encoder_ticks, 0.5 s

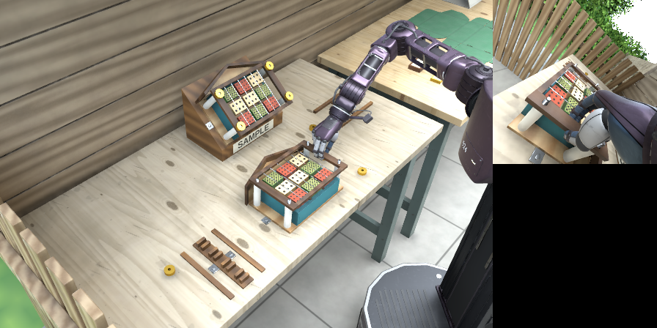R joints 95 69 -114 120 65 -31 22, 461 -179 104, 9 7 -99, 75 65 11, 16, tips 12 26 104, 19 54 106, 7 55 105, -8 33 51, -17 32 45. Torso joints 663. Base. Camera 718 924 1076, -1 -74 -67, -100 2 0
3124,2830,755,3414,2789,1697,2302,16,12,26,104,19,54,106,7,55,105,-8,33,51,-17,32,45,663,0,0,2048

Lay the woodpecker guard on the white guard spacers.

3151,2838,763,3425,2828,1674,2278,31,12,13,104,19,66,105,7,67,105,-8,34,51,-17,32,46,663,0,0,2048
